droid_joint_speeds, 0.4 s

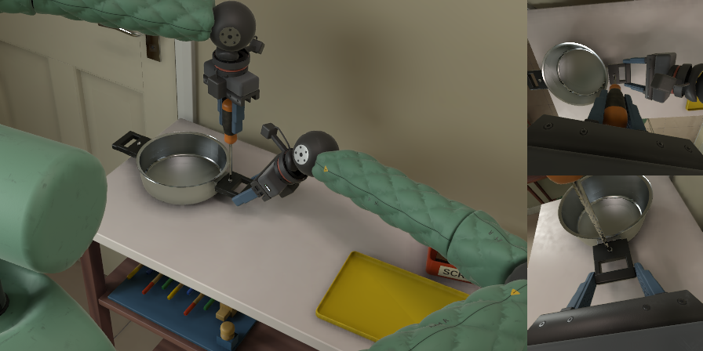R joints 87 31 -95 102 -74 44 -31, 754 108 47, -2 69 -73, 100 3 0, 66. L joints -62 140 67 106 109 -80 -136, 750 151 203, 1 0 -100, -28 -96 0, 28. Torso joints 546. Base. Camera -202 -455 972, 68 38 -62, 51 -86 4

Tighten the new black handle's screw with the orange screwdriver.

[0.00, 0.00, 0.00, 0.00, 0.00, 0.00, 0.00, 0.49, 0.25, 0.10, -0.34, -0.02, 0.19, 0.22, 1.34, 1.00, -0.001, 0.000, 0.000, 0.000]
